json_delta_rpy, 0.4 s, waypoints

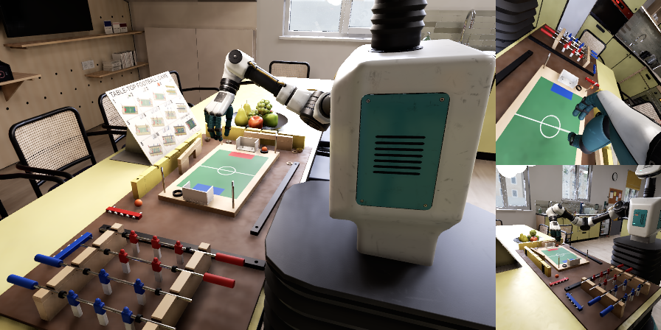R 456 -432 902, 0 0 -100, 27 96 0, 30, tips 14 24 124, 24 69 125, 7 70 125, -10 40 66, -21 39 60. Base. Camera 79 496 1286, 27 -85 -45, -95 -30 0

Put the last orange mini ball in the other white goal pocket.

{"arm": {"position": {"x": 78.0, "y": 131.9, "z": -5.4}, "rotation": {"roll": 0.1, "pitch": -0.1, "yaw": 0.0}, "thumb": {"thumb_x": 0.1, "thumb_y": -0.1, "thumb_z": 0.0}, "index": {"index_x": 0.0, "index_y": 0.1, "index_z": 0.0}, "middle": {"middle_x": 0.0, "middle_y": 0.6, "middle_z": 0.0}, "ring": {"ring_x": -0.1, "ring_y": 0.2, "ring_z": -0.3}, "little": {"little_x": -0.5, "little_y": -0.1, "little_z": -0.7}}, "base": {"forward": -0.1, "left": 0.2, "turn_left": 0.0}}
